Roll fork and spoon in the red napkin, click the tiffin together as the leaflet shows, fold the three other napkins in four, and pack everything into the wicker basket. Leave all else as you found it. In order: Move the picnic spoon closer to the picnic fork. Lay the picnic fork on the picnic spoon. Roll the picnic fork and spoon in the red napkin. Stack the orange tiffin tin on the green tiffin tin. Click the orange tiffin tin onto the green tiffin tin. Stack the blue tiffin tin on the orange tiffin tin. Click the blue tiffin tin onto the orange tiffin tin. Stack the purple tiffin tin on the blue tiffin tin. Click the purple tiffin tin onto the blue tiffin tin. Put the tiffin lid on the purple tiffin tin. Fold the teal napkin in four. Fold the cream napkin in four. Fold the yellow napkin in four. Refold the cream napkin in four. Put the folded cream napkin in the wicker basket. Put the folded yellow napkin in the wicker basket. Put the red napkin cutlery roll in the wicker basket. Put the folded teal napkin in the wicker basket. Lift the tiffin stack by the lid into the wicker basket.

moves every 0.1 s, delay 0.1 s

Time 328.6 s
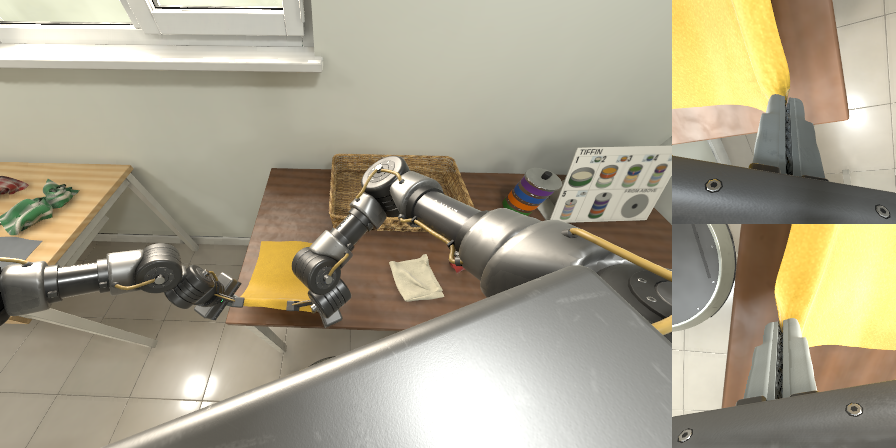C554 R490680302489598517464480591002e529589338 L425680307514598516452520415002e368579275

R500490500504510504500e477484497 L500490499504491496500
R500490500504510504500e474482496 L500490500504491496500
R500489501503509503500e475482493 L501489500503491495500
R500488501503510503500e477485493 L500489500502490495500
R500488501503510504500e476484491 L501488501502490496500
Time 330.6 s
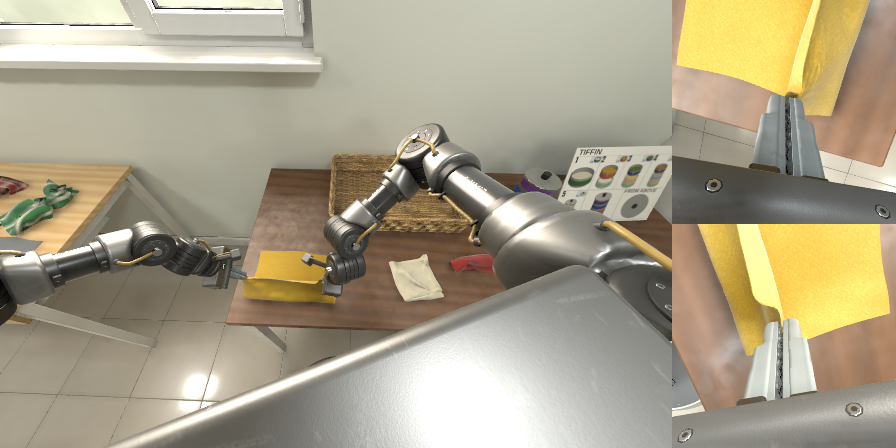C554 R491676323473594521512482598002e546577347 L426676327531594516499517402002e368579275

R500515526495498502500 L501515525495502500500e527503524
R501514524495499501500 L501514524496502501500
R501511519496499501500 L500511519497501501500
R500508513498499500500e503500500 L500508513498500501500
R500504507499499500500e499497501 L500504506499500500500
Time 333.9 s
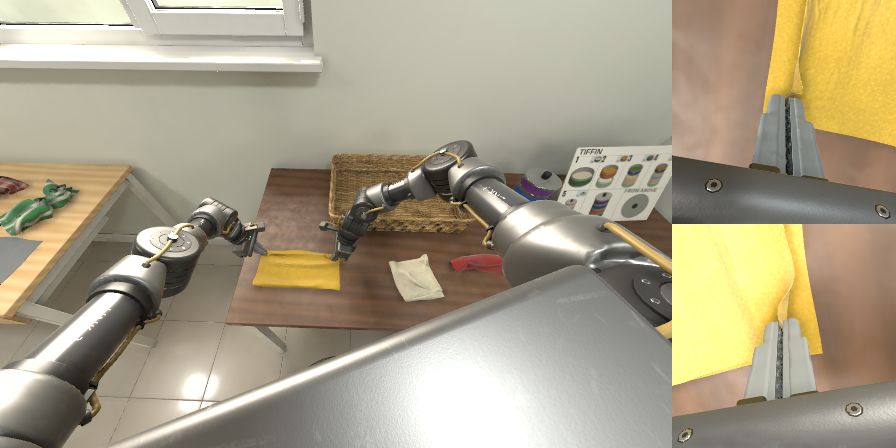C554 R497694351468595494507508599002e563585345 L432694358535594505493508401002e422595298

R501500502 L500499502501499500500
R501500503502501499500 L500499502502499500500
R501500504503501499500 L499499503503499499500
R500500503 L500500502
R501500504502501500500 L500500502502499500500e500501499
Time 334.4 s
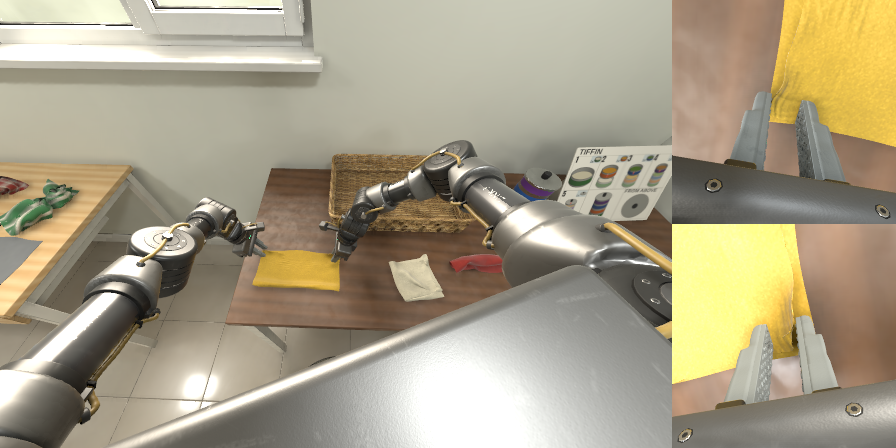C554 R497694352469595497508505600020e563584345 L432694359535593508494511401021e420595298

R502498506505502500500 L500498505504498500500e491498499
R503494510508502500500 L499495509507498499500
R503491510508500498500 L499492509507496500500
R502489505506496496500 L500489506505493501500
R501487501504493495500 L502487503502491501500
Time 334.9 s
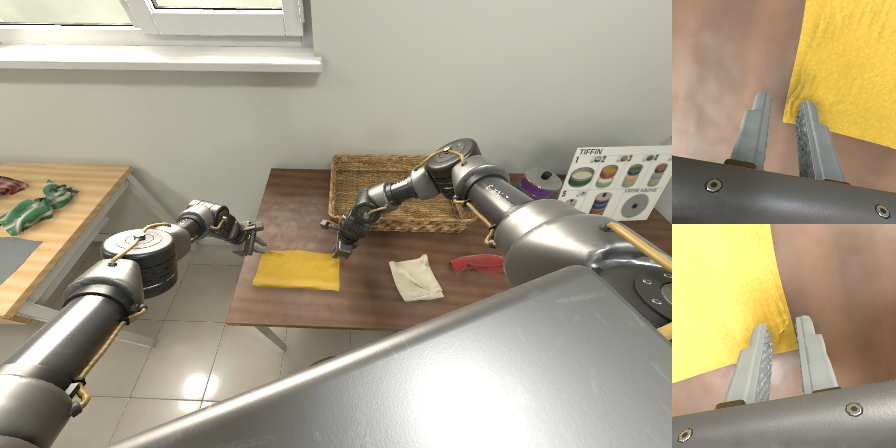C554 R499692357471595508509494599020e564582346 L432692362534592519500520402021e407593295

R502486500503491495500 L503485500501490501500
R503485500502491495500 L504484496501490501500
R503483499502491494500e489480506 L505482493501490501500
R501486499502494496500 L504486493500493501500
R500493500501497498500
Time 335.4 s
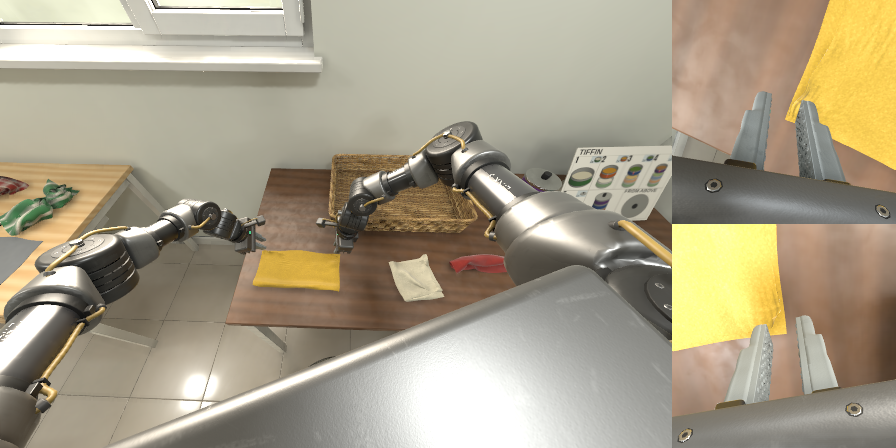C554 R500684357478597509494490599020e561575348 L433684361528592526516523404021e395591291

hold
hold
R500501500
hold
hold
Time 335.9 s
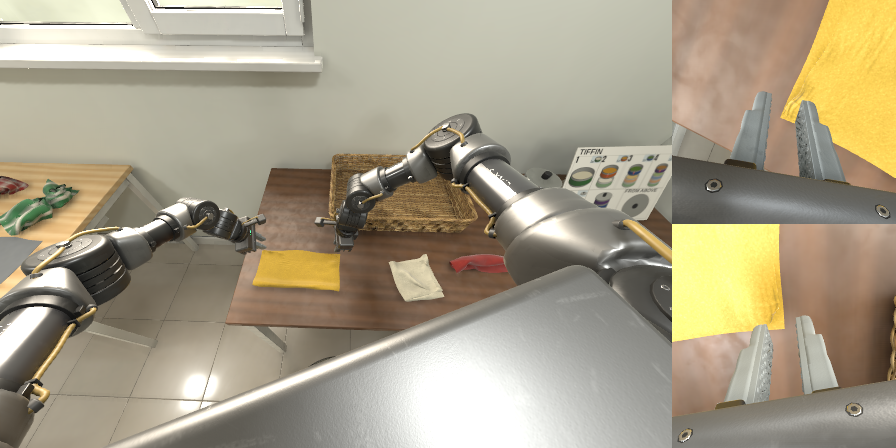C554 R500683357480597509491489599020e560573349 L434683360527592527518522404021e394590291

R498500499
R498500499 L500500499
hold
hold
R500500499501496499520e502503499 L507499495501495499513
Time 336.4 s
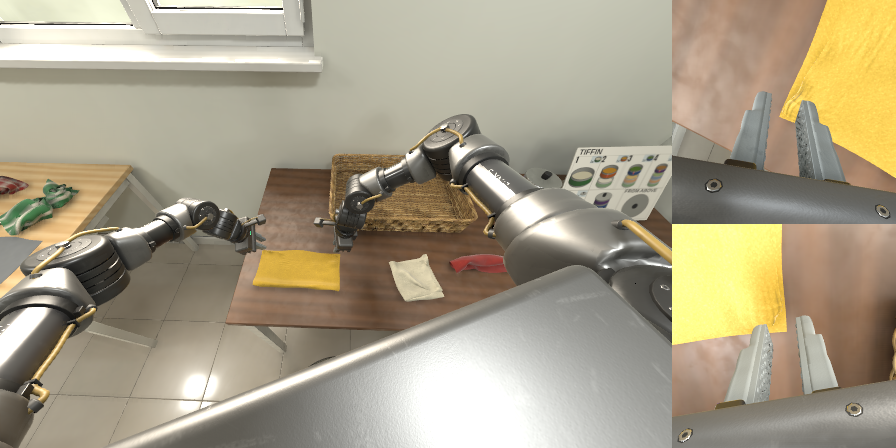C554 R499683356480597509491489599020e560573349 L434683360527592527518522404021e394591291

R501500498501491498500 L515498489501491499500
R502500498502486498500e500501500 L522497484501487498500
R501499498502483498500 L526496482502484498500
R501500498502482497500 L529497480502483497500
R501500499502482497500e496499500 L529498481502483497500
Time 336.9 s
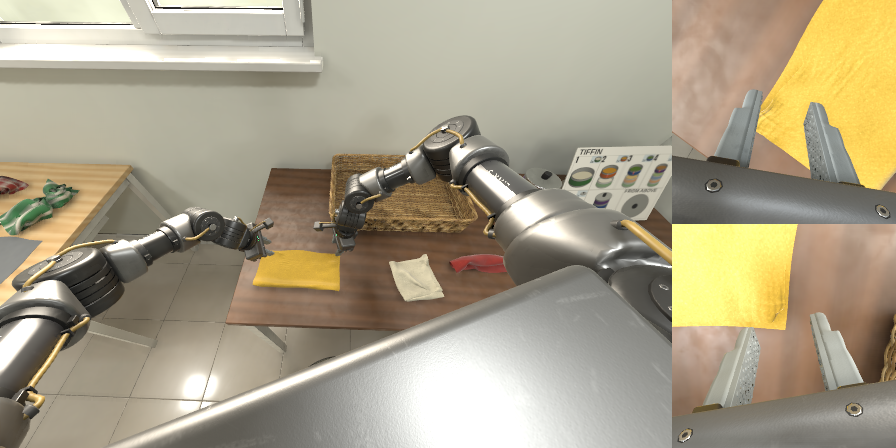C554 R500683356481598508472487595040e560573349 L443682354524591533536524410034e390595286

R501500498501481497500e499503499 L529499482502483497500
R502500498501482497500 L530499483502483498500
R502500498502482497500 L530499484502483498500
R501500498502481497500e497501500 L530499484501483497500
R501500498502482497500 L530499485501483497500
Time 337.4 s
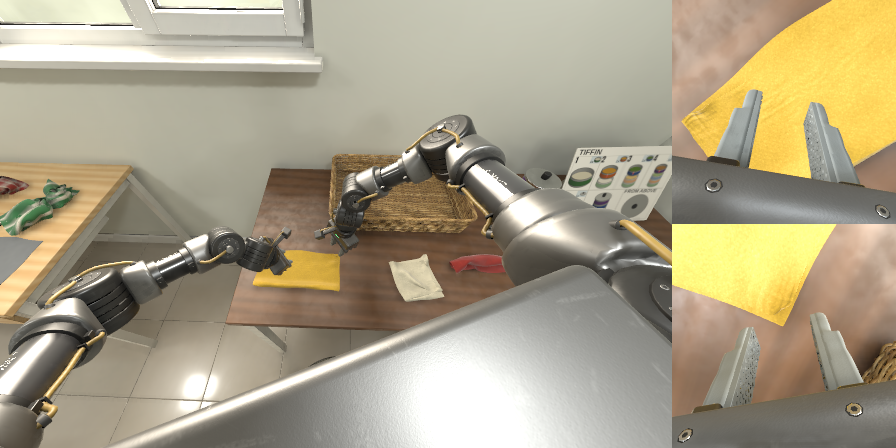C554 R500683355484599505441487579040e557573349 L458681345516589543564524427034e394605281

R502501499502482497500 L530500485502483496500
R501500499501482498500e496499500 L532501486503483495500
R501501497501482498500e499504499 L532501487503484494500
R501501497501482498500 L533502487502484494500
R500501498501481498500 L533503488502484494500e527515494
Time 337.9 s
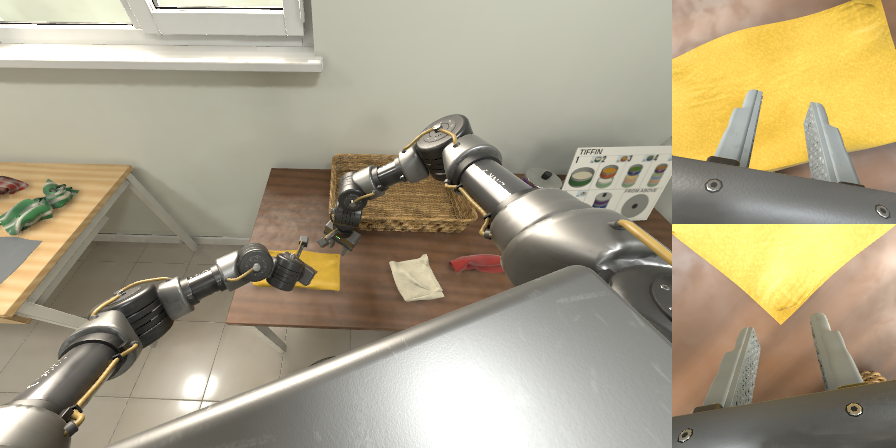C554 R501683354488599503417488554040e556573349 L475681337509586550585520451034e406615278

R500502499501481498500e494501499 L533503489503484494500e527512496
R500503499501482498500e499506498 L533504489503484494500e528511497
R501503498501482498500 L533505490502484494500e529509499
R501501498501482498500 L533505491502485494500
R501501498501486498500 L527503493502488495500
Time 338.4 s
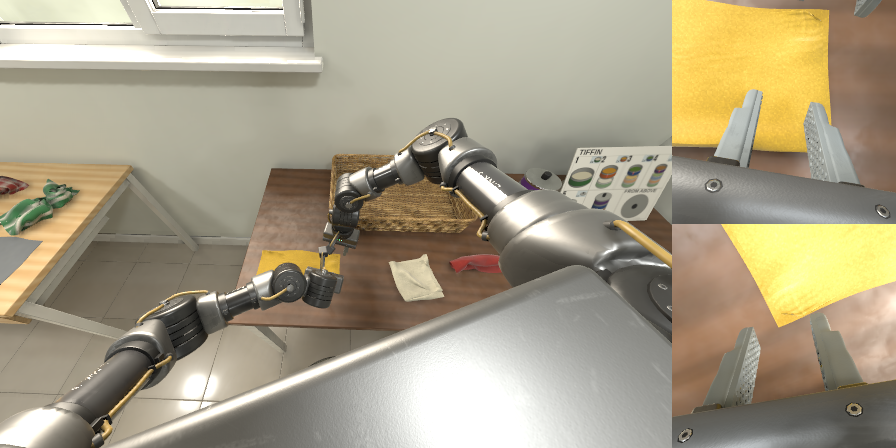C554 R501685353491600501403491521040e554574348 L493683331502583555598511481034e422623276

R500501499501490498500 L520502495502491496500
R499501500501495499500 L510501497
R499500500
L500500500500500500500
hold
